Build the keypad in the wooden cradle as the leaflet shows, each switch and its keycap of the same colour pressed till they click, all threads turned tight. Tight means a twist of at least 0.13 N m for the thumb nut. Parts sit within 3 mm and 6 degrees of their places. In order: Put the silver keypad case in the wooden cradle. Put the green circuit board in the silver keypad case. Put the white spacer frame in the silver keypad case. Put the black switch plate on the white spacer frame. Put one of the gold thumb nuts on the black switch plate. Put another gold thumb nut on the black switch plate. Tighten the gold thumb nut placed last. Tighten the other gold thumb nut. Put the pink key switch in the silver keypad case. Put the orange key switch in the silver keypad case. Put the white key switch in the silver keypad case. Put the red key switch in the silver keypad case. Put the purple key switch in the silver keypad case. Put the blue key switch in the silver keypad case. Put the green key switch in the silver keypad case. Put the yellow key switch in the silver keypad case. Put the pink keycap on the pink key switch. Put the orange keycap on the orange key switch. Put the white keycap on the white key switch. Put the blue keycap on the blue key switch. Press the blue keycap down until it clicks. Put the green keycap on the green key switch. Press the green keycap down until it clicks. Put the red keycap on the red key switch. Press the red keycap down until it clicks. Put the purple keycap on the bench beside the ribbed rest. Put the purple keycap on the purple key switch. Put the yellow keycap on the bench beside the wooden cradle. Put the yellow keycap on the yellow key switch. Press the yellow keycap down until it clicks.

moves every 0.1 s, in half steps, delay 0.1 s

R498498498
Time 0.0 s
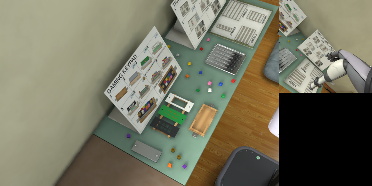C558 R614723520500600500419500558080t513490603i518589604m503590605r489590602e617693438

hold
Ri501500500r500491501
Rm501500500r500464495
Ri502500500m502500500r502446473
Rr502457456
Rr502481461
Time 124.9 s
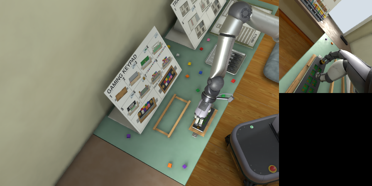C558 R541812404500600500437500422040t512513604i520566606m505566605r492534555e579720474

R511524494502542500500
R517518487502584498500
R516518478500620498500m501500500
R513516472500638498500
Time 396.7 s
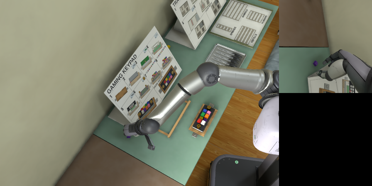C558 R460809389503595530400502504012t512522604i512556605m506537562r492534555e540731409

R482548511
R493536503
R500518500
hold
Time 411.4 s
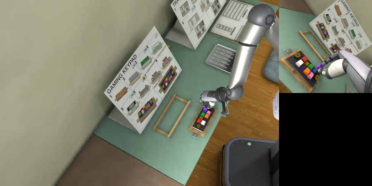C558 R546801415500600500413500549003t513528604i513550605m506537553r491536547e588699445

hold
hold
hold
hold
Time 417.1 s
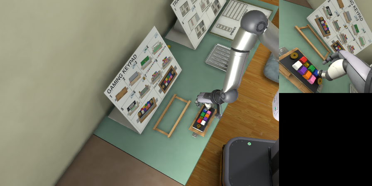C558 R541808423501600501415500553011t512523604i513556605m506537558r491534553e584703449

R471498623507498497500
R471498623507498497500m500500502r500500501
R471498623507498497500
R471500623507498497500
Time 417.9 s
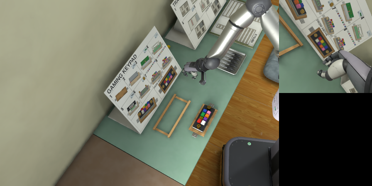C558 R531808468504600507414500551011t513523604i513557605m506537562r491534555e592704468

R471498621507498497500e503518529
R471498623507498497500
R471498623507498497500
R471498623506498499500
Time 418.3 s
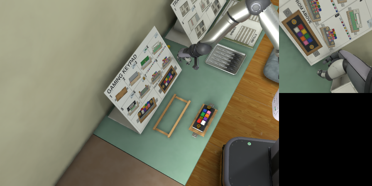C558 R526808487507599510413501550011t513523604i513557605m506537563r491534555e592707472

R467496620506498499500e477532514
R459496619506496499500e489550543
R452498614506496499500
R441506597504498499500
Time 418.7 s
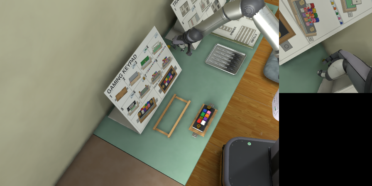C558 R519808511508599514413500549011t513523604i513557605m506537563r491534555e589716479

R436516576
R449532548
R467544525
R486544508
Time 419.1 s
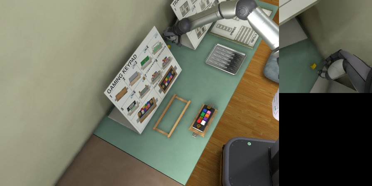C558 R510811524509599515413500548011t513523604i513557605m506537563r491534555e588728486

R496534501
R500518498
R501508496
hold
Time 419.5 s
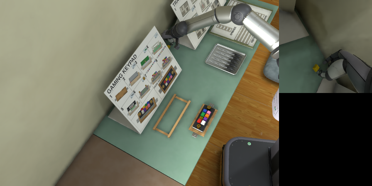C558 R508818525508599515412500548011t513523604i513557605m506537563r491534555e585735486

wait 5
R501496496
hold
hold
hold
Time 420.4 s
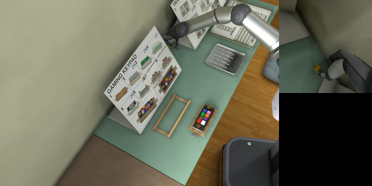C558 R508818525508598515412500548011t513523604i513557605m506537563r491534555e585734486

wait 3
R504504499500502500500
R506510499
R506516501500502500500
R504516501
R502512500
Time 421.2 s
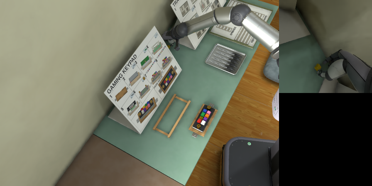C558 R509820525508599515413500549011t513522604i513557605m506537563r491534555e584736486

R502508498
hold
hold
hold
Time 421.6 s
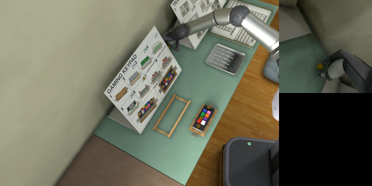C558 R509822525508599515413500549011t513523604i513557605m506537563r491534555e584736486

Rt500503500i500498500
Rt500504500i500497500
hold
Rt500503500i500497500
Rt500503500i500497500
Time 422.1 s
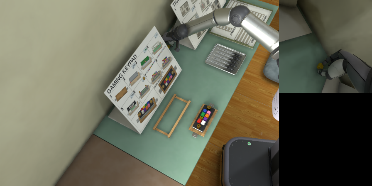C558 R509822525508599515413500549005t513527604i513553605m506537563r491534555e584736486

Rt500503500
Rt500503500i500497500
Rt500501500i500499500
Rt500505498i500495498m500500498r500500499
Rt501507498i501493498m500500497r500500497
hold
Rt500507498i501493498m500500497
Rr500500498
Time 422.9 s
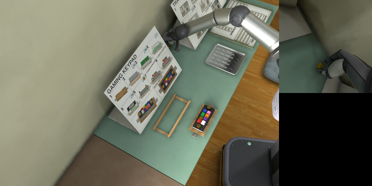C558 R509822525508599515413500549002t513529604i513551605m506537560r491534553e584736486

R500498498t500507498m500500497r500500498
Rr500500498
hold
R502496498m500500497r500501498
R502480498
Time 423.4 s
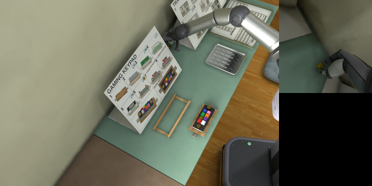C558 R509822525508599515413500549002t512529604i513551605m506537557r491534550e584736486

R503462494e507474497
R507436481t501508498m500501498r500501498
R517422462
R530432432500502500500
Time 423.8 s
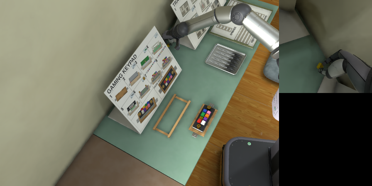C558 R509817525508599515413500549002t512529604i513551605m506537554r491535548e585732485

R543454406
R550478389e485406400
R553490383500502498500e476418378
R557498382500504498500e484434390
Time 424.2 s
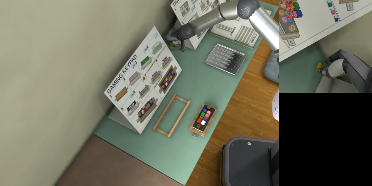C558 R516807508508599515413499550002t513529604i513551605m506538553r491536547e585712469

R559500382e508448430
R559502382e524458466
R557500382e526464476
R553500381500502500500e521470471
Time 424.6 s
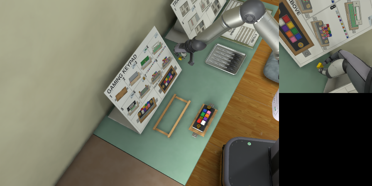C558 R525807490509598515414500551002t513529604i513551605m506538553r491536547e586705461

R551498379e514474464
R553500379
R553502383498502498500
R549518395
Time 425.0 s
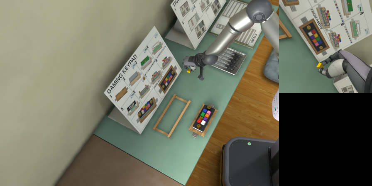C558 R535807466508598515414499552002t513529604i513551605m506538553r491536547e590699453

R540534409
R527550438500502500500
R516556464
R507548485
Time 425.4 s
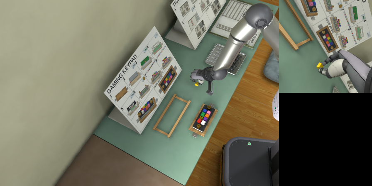C558 R541813452509598515415500553002t513529604i513551605m506538553r491536547e584703448

R503536494
hold
R502508498
hold
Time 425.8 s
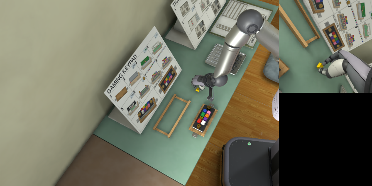C558 R542819451509598515415500553002t513529604i513551605m506538553r491536547e580706448

hold
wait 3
R498500500
hold
hold
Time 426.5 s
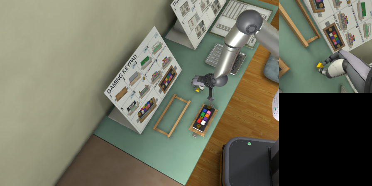C558 R542820451509598515415500553002t513529604i513551605m506538553r491536547e580707448

hold
hold
R502504498
R502508498
R502510498
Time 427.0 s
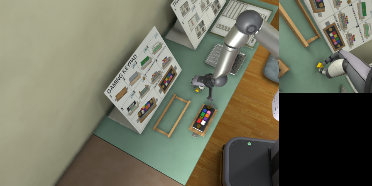C558 R542821451509598515415500553002t513529604i513551605m506538553r491536547e580707448

R500508500
hold
hold
R502500498
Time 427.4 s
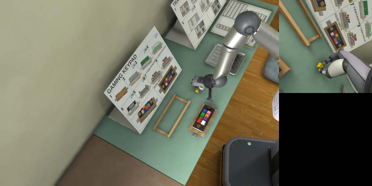C558 R542822451509598515415500553002t513529604i513551605m506538553r491536547e579708448

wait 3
Rt501506498i501495498
Rt500502500i500498500
Rt500499500i500501500
Rt500498500i500502500
Rt500497500i500503500
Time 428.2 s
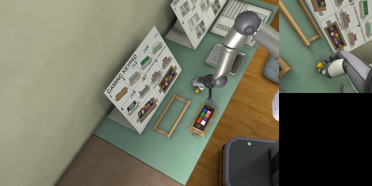C558 R542822451509598515415500553005t512528604i513553605m506538553r491536547e579708448

Rt500496500i500503500
R500498498t500496500m500500501r500500501
Rt500497500m500499504r500499504
Rm500500505
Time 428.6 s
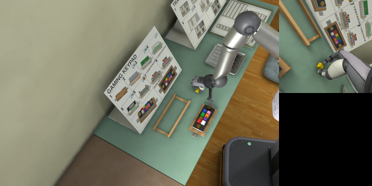C558 R542822451509598515415500553010t512524604i513556605m506538554r491535548e579708448

Rt501498500m499500505r500499505
R500498498i500501500r500499504
R500494498t500499500r500499504
R500490498m500500502
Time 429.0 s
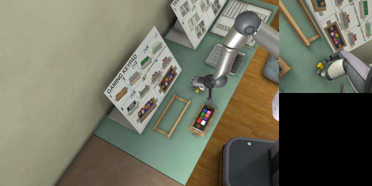C558 R542822451509598515415500553012t513522604i513557605m505538559r491534554e579708448

R500484498
R500478498m500500502
R500482498496500501500
R502488500493500505500m500500501
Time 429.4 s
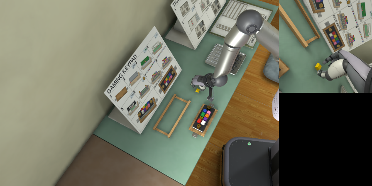C558 R542819451509599514415500553012t513522604i513557605m505537561r491534555e581706448

R502494502486500508500
R502496502484500511500m500499501
R502496500484500511500
R502496500486500510500
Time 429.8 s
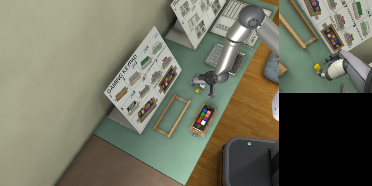C558 R542818451503600506415500553012t513522604i513557605m505537562r491534555e584706455

R502498500489500506500
hold
R500498500496500501500
R500498498
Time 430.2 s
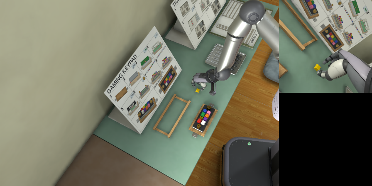C558 R542818451501600501415500553012t513522604i513557605m505536562r491534555e585706459

hold
hold
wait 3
R500506500500498500500
R500514500500496500500
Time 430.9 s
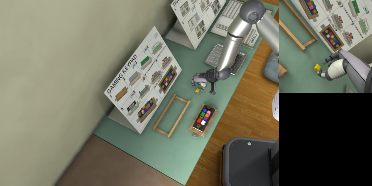C558 R542818451500600500415500553012t513522604i513557605m505536562r491534555e585706460

R500518502
R500518500
R500514498
R502510498
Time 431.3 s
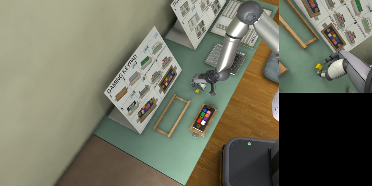C558 R542821452501600500414501551012t513522604i513557605m505536562r491534555e583709462

hold
hold
hold
Rt500504500i500497500
Rt500505500i500496500
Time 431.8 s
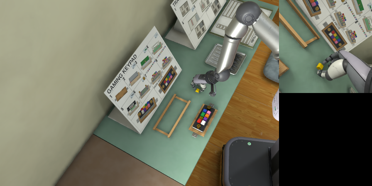C558 R542822452500600500414500552012t513522604i513557605m505536562r491534555e583710462

hold
Rt500504500i500496500
Rt500504500i500496500
Rt500504500i500496500
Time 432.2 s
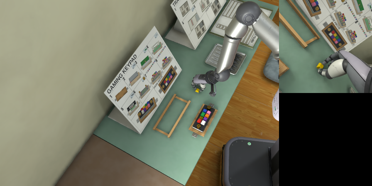C558 R542822452500600500414501551004t513527605i513553605m505536562r491534555e583710462

Rt500502499i500498499
Rt501506498i501494498m500500499r500500499
Rt501508497i501492497m500500497r500500497
hold
Rm500500497
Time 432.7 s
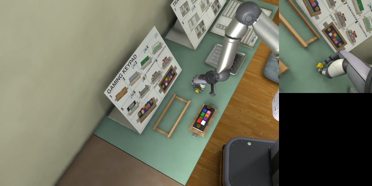C558 R542822452500600500414501551002t513529604i513551605m505537559r491534553e583710462

Rm500500497r500500498
Rr500500498
Rm500500497r500500498
R500496498
R500482498m500500498r500501498
R499462494m500500498
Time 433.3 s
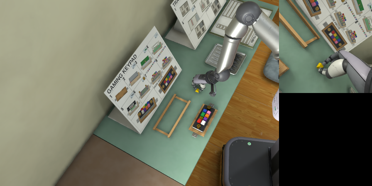C558 R542822452501600500414501551002t513529604i513551605m505537555r491534550e583709462

R499438482497500495500
R499422461493500491500m500501498r500501498e551432440
R496432428492500486500e539440413
R495456400493502485500e519462400
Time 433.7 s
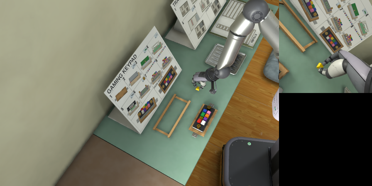C558 R542811448504600497414505551002t513529604i513551605m505537553r491535548e590699453

R492480379491502484500e498484406
R493494375491502484500e487502433
R494500381490502486500e478512460
R496504392490502486500e473520477
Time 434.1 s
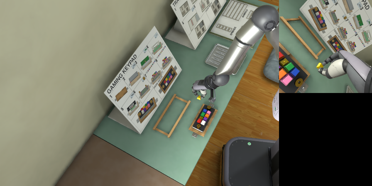C558 R541807427513599492416515552003t513529604i513551605m505538553r491535547e589698439

R497508408492500488500
R500514427
R500520453
R500520476
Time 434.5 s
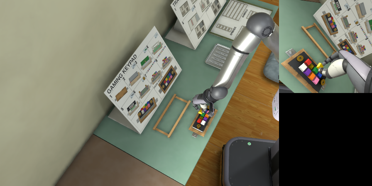C558 R540809413519598489417522551003t513529604i513551605m505538553r491535547e585700436

R499514492
hold
hold
hold
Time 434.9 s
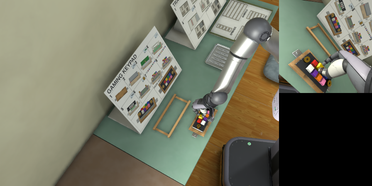C558 R540812410519597488417522551003t513529604i513551605m505538553r491535547e583702434

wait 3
R504498499500508500500
R506498499500514500500
hold
hold
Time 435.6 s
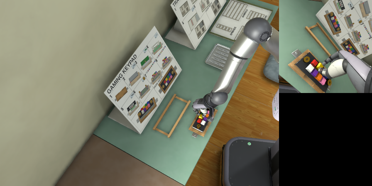C558 R541811410518597487420522555003t513529604i513551605m505538553r491535547e583702433

R500502498
R500504498
R500506498
hold
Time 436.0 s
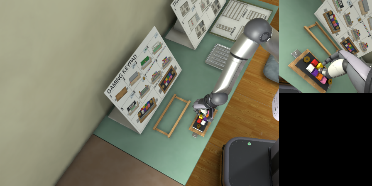C558 R541812410518597487420522556003t513529604i513551605m505538553r491535547e583703433

hold
hold
Rt500506499i501494499r500501500
Rt500502500i500498500r500501500
Rt500499500i500501500r500499500
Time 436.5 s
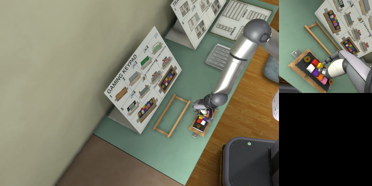C558 R541812410518597487420522556003t513529604i513551605m505538553r491536547e583703433

Rt500498500i500502500r500499500
Rt500498499
hold
Rt500498500m500500501r500500501
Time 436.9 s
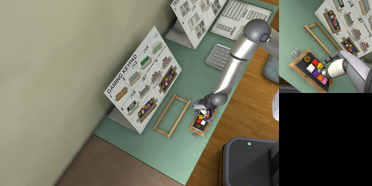C558 R541812410518597487420522556006t513527604i513553605m505538553r491535547e583703433

Ri500501500m500500502r500499504
Rt500498501m500499506r500499506
R500496500i500501500m500499504r500499505
R500494500t500499500m500499506r500500504
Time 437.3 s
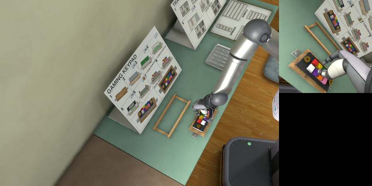C558 R541812410518597487420522556008t512524604i513554605m505537557r491534552e583703433

R500492500r500500503
R496492501m500500504
R485494507
R476496512
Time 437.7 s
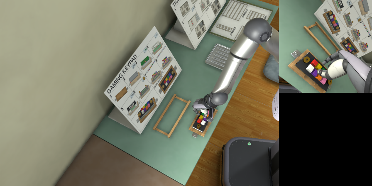C558 R540811410518597487420522556009t512524604i513555605m506536561r491534555e583703434

R480498513
hold
hold
hold
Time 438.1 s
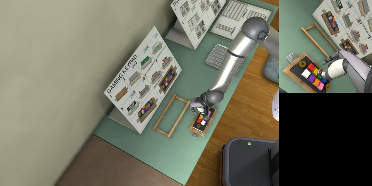C558 R537811412518597487420522556009t512524604i513555605m506536562r491534555e582703436

R500500498
hold
hold
R500506498
R502514498
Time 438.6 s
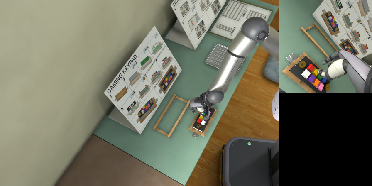C558 R537811412518597487420522556009t512524604i513555605m506536562r491534555e582703436

R502516500
R500516500e494506485
R500512500
R502514498
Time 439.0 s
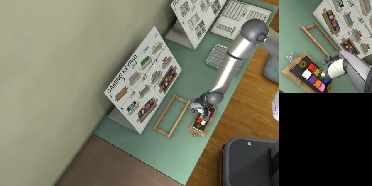C558 R537813412518597487420522556010t512522604i513555605m506536562r491534555e581704434

hold
hold
hold
R502504498t501492501i500509500
R502496498t501486501i500513500
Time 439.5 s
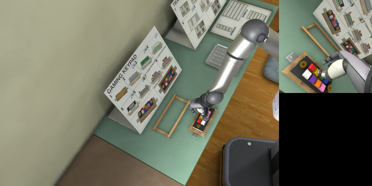C558 R537813412518597486420523556011t512522604i513556606m506536562r491534555e581705434

R502484498t501483500
R500468498t500487500
R503458496504500503500t500497500
R503454492505500507500t500502500
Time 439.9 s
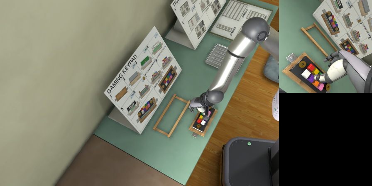C558 R537809412518598487420522556033t513507605i513568606m506536562r491534555e583702436

R508442477508500512500t500504500
R515428460511500516500
R519424446513500518500e556462457
R522428441513500517500e547470465
